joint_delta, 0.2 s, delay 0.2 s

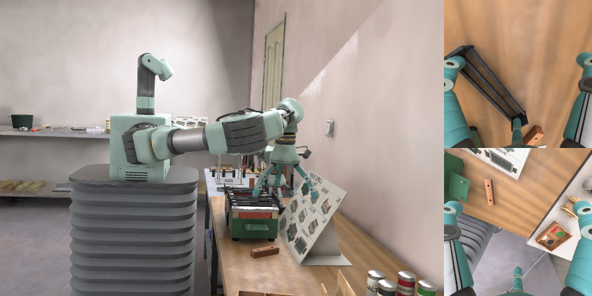R joints 103 45 -88 108 -119 120 -64, 467 -218 250, 0 1 -100, -5 -100 -1, 142, tips 0 -97 137, 84 49 137, -84 48 137. L joints 80 46 -96 49 -115 82 11, 615 493 29, 12 7 -99, 86 49 14, 142, tips 0 100 134, 80 -49 138, -81 -50 138. Torso joints 356. Base. Camera 205 -1334 517, 7 99 -12, 100 -6 4

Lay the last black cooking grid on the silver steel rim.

R500501500501500500500500t500500500i500500500m500500500 L523506494510497523493500t500500500i521496486m479496485 B500500500
